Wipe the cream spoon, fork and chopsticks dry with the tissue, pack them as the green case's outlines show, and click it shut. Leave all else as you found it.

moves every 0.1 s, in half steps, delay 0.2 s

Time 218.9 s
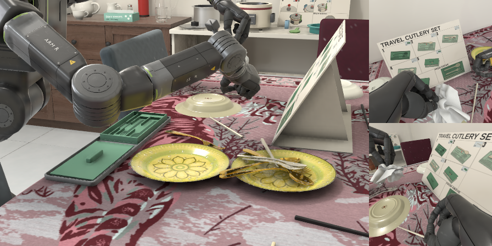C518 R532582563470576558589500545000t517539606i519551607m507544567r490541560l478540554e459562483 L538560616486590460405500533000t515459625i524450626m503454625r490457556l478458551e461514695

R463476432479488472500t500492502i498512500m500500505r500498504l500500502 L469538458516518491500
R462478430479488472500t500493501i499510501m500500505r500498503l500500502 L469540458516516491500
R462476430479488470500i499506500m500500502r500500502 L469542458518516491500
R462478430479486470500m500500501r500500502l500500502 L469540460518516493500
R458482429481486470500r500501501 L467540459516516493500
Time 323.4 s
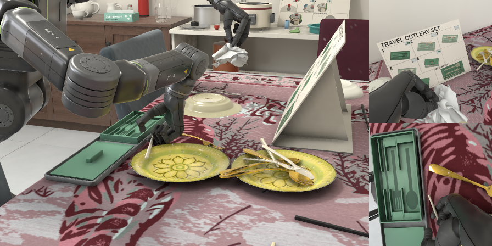C518 R476604536421555472542581540011t518528607i517566608m506544574r490540566l478539560e458555476 L538560616486591460406500533000t515459625i524450626m503454625r490457556l478458551e461515695

hold
hold
hold
hold
hold
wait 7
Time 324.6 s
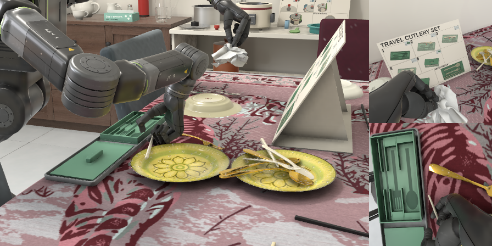C518 R476604536421555472542581540011t518528607i517566608m506544574r490540566l478539560e458555476 L538560616486591460406500533000t515459625i524450626m503454625r490457556l478458551e461515695

hold
hold
hold
hold
hold
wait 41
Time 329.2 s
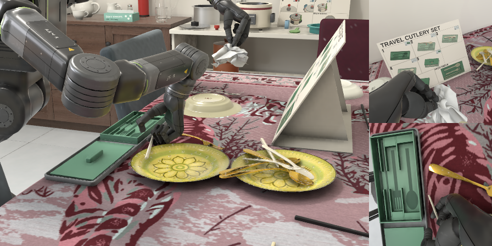C518 R476604536421555472542581540011t518528607i517566608m506544574r490540566l478539560e458555476 L538560616486591460406500533000t515459625i524450626m503454625r490457556l478458551e461515695

hold
hold
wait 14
R502502498503500494500
R507504497506500487500
R509504497509500483500
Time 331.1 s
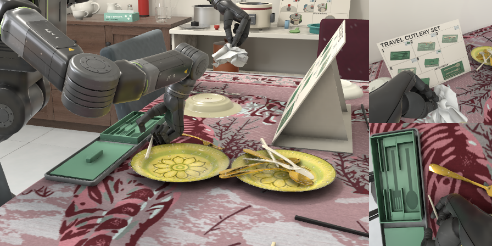C518 R476604536422555472543581540011t518528607i517566608m506544574r490540566l478539560e457555476 L538560616486591460406500533000t515459625i524450626m503454625r490457556l478458551e461515695

R511506498509500483500
R515506497509500483500
R519502497509500485500
R519496495506502489500i500502501
R519488497504502491500l501500500
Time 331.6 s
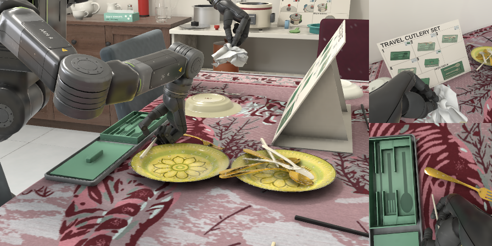C518 R480606536431568477554570546011t518528607i518564607m506544574r490540566l479539560e454555472 L538560616486591460406500533000t515459625i524450626m503454625r490457556l478458551e461515695

R513472498506500489500
R504458499506500487500
R500452498507500485500i500499500
R502454498506500487500
R502470500505500493500
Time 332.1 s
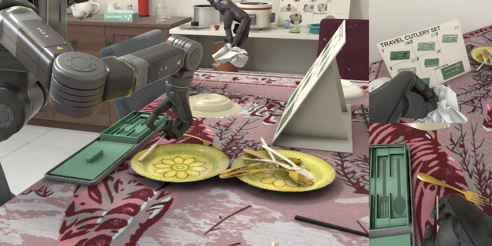C518 R484600535438576481561562549011t518529607i518566608m506544574r490540566l479539560e452552468 L538560616486591460406500533000t515459625i524450626m503454625r490457556l478458551e461515695

R500488500
hold
R498498500
hold
hold
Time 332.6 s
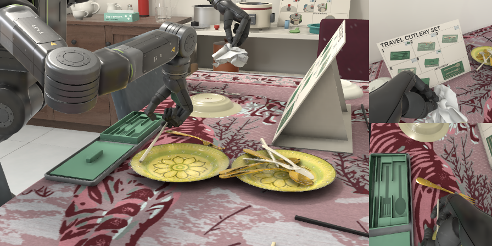C518 R484595535442580483564557551011t518528607i518565608m506544574r490540566l479539560e452550467 L538560616486591460406500533000t515459625i524450626m503454625r490457556l478458551e461515695

hold
hold
hold
hold
hold
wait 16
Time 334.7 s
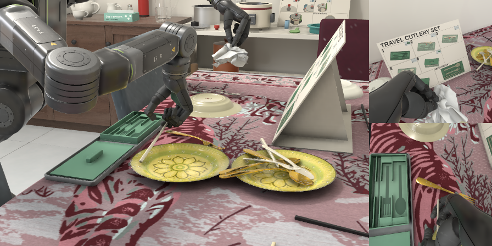C518 R484595535442580483564557551011t518528607i518565608m506544574r490540566l479539560e452550467 L538560616486591460406500533000t515459625i524450626m503454625r490457556l478458551e461515695

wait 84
R499510504490500498500
R501520508478500500500e528498525
R502526511471500501500
R503526509472502499500
R501524508474502497500
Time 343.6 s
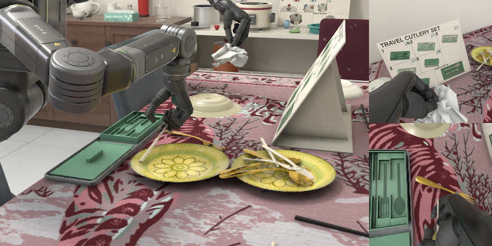C518 R484598536442577475564562545011t518528607i518565608m506544574r490540566l479539560e456550472 L538560616486591460406500533000t515459625i524450626m503454625r490457556l478458551e461515695

R499520508474502497500
R501514506476502496500
R503510507479500492500
R505506507484500489500
R507504505488502488500
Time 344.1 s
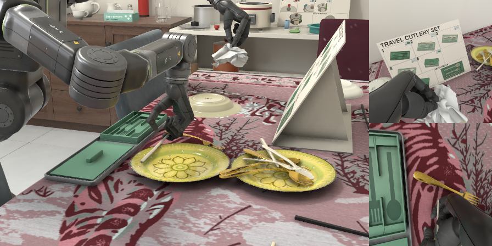C518 R485604538443571459566569529011t518528607i518565608m506544574r490540566l479539560e463552480 L538560616486591460406500533000t515459625i524450626m503454625r490457556l478458551e461515695

R509502504492502488500
R511502504494500489500
R514502502496498491500
R516498501499498492500
R514484500505498493500
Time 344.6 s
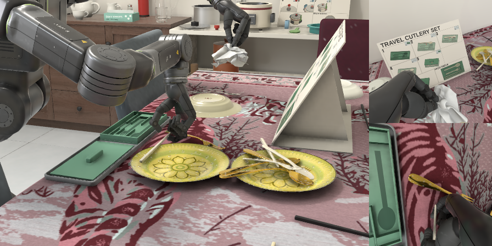C518 R488605539450572453573565522011t518528607i518565608m506544574r490540566l479539560e465552484 L538560616486591460406500533000t515459625i524450626m503454625r490457556l478458551e461515695

R509468497508498491500
R505456497510496492500
R503452496512496492500
R502450498512496492500
R503454496511496494500
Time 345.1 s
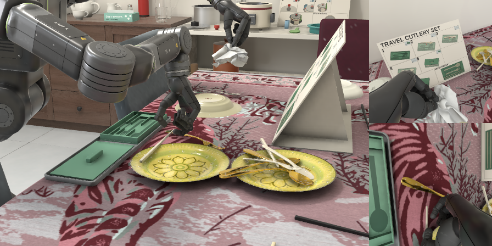C518 R492599539456578456577558527011t518528607i518565608m506544574r490540566l479539560e464548480 L538560616486591460406500533000t515459625i524450626m503454625r490457556l478458551e461515695

R502470498507498497500
R500488498
hold
hold
hold
